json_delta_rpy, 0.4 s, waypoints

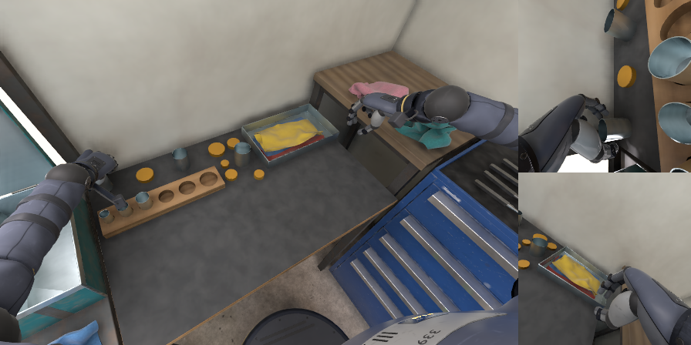R 559 -252 214, 21 4 -98, 96 19 21, 23, tips 15 28 125, 24 66 126, 6 65 125, -10 40 66, -21 39 60. L 698 469 54, 32 44 -84, -81 58 0, 53, tips 15 -13 124, 24 -81 125, 6 -81 126, -10 -40 66, -21 -39 59. Base. Camera 170 213 665, 55 -26 -80, -33 -94 8

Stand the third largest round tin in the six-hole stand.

{"right": {"position": {"x": 0.2, "y": 0.1, "z": 0.0}, "rotation": {"roll": 0.1, "pitch": -0.1, "yaw": 0.0}, "grip": 0.24, "thumb": {"thumb_x": -0.5, "thumb_y": -0.5, "thumb_z": -0.4}, "index": {"index_x": 0.0, "index_y": -0.1, "index_z": 0.0}, "middle": {"middle_x": 0.0, "middle_y": -0.1, "middle_z": 0.0}, "ring": {"ring_x": 0.0, "ring_y": 0.1, "ring_z": -0.1}, "little": {"little_x": 0.3, "little_y": -0.1, "little_z": 0.1}}, "left": {"position": {"x": -0.1, "y": 0.2, "z": 0.3}, "grip": 0.40, "thumb": {"thumb_x": 0.1, "thumb_y": -7.3, "thumb_z": 0.0}, "index": {"index_x": 0.0, "index_y": 8.0, "index_z": 0.0}, "middle": {"middle_x": 0.0, "middle_y": 9.6, "middle_z": 0.0}, "ring": {"ring_x": 0.0, "ring_y": 0.0, "ring_z": -0.1}, "little": {"little_x": 0.3, "little_y": 0.0, "little_z": -0.1}}}
